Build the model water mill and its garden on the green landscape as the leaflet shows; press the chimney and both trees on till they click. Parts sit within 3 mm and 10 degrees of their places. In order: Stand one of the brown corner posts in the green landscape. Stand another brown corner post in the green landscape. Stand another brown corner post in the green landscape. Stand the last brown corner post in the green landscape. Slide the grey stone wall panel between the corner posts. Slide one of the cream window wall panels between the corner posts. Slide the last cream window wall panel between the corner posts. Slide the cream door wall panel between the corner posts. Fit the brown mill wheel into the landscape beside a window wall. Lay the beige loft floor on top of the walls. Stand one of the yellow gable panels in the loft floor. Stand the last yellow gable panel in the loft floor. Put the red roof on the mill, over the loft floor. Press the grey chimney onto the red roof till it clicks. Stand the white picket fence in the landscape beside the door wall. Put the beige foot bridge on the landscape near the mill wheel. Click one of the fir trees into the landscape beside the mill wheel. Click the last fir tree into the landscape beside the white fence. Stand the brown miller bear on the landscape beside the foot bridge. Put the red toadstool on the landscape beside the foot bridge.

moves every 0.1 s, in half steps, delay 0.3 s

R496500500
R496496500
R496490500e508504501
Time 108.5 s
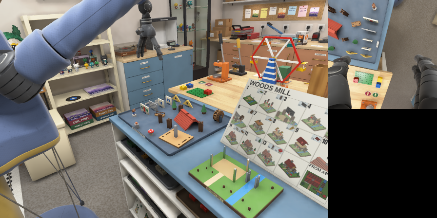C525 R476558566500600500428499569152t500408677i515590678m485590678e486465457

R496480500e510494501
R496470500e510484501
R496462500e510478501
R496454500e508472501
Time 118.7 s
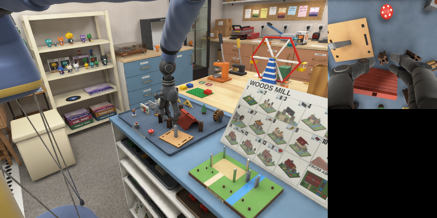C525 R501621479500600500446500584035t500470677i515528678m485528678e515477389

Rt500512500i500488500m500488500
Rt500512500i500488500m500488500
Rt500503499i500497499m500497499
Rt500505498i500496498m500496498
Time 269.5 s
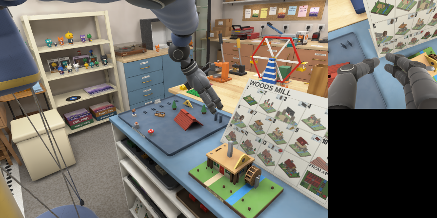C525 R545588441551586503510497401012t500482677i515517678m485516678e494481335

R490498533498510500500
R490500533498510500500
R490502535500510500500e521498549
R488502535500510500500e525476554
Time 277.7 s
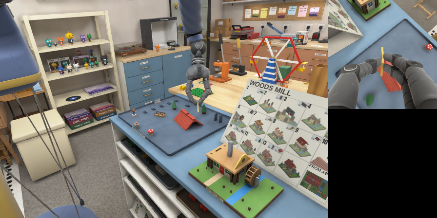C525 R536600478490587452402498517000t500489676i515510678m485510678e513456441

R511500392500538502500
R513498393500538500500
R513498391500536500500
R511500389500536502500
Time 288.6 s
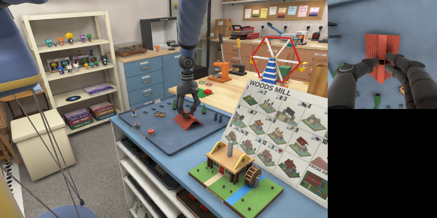C525 R524619489500600500408500461015t500479677i515516679m485517679e516473397

Rt500519492m500486495
R496486500i500484494
R498462500
R498432498m500486494
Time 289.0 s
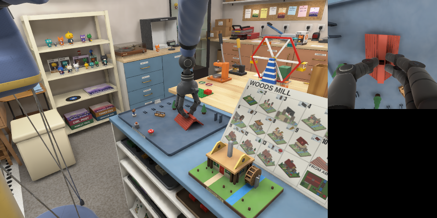C525 R524619489500600500408500461013t500480676i515515678m485516678e516473397

R498404494500498500500
R501392482500496502500e494458466
R504390466498494502500e491458457
R512404445498494502500e488468445
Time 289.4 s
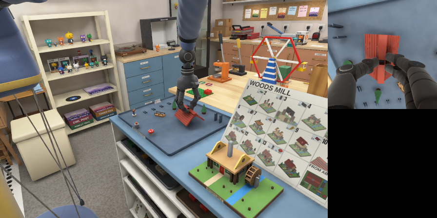C525 R525609488500600501408500461012t500481676i515515678m485516678e516470394

R517422425498494504500
R522444407498494504500
R525472395496494504500
R527486392498494502500
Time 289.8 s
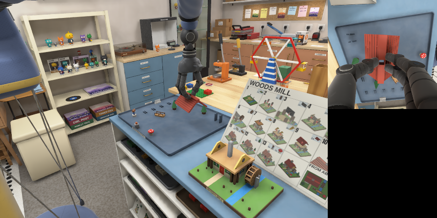C525 R527588479499600500410500457012t500481676i515515678m485515678e513461382

R527498390498494502500
R525500389498492502500e471516428
R525502391496492502500e472514436
R527502392496494502500e472518440
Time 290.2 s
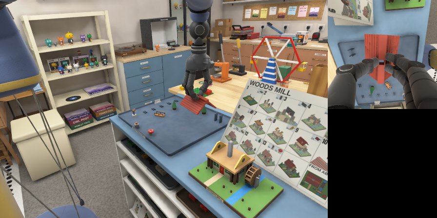C525 R533583458498600500412498453012t500481676i515515678m485515678e507461361

R527502390498494502500
R527502390498494502500
R525502389498494502500
R527504392498494502500
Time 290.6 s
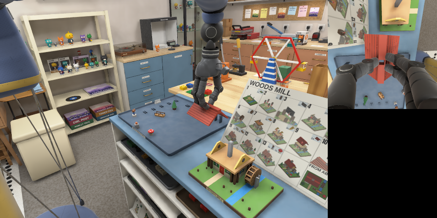C525 R539583434496600498414496448012t500481676i515515678m485515678e499464343

R525506391498494502500
R525514399498494500500
R520524411498496500500
R512534437496498500500
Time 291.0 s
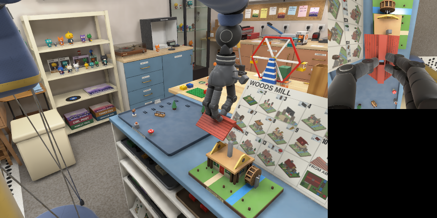C525 R546584411494600498417494444012t500481676i515515678m485515678e490470328

R504538470498498500500
R498532496
R496516502
hold
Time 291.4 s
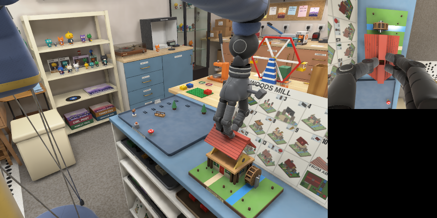C525 R550590394494600497419493442012t500481676i515515678m485515678e484473320

hold
hold
hold
R496498504
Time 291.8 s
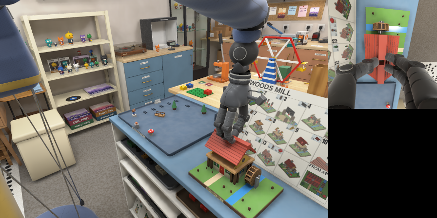C525 R550594394494600496419493442012t500481676i515515678m485515678e484473320

hold
hold
hold
hold
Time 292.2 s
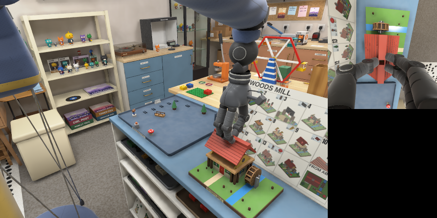C525 R550594394494600496419493442012t500481676i515515678m485515678e484473320

R496500502500502496500
R498504502500502494500
R496508502
R496508502500500498500
R496508502
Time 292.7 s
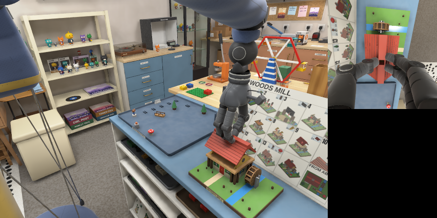C525 R550594394495600497419494442012t500481676i515515678m485515678e484474320

R496508502
R496510500
R496510500
R496510500
